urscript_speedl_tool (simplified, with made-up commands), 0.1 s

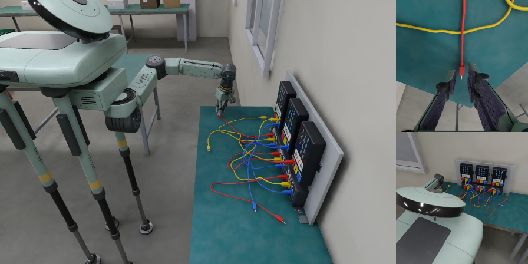R 115 723 1185, -11 98 18, -87 -1 -49, 21. Base. Camera 777, -1 59 81, 100 2 0

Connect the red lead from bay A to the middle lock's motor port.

speedl(in_tool([0.019, -0.004, 0.074, 0.00, 0.00, 0.00]), a=5)
rq_move(211)
set_base([0.000, 0.000, 0.00])
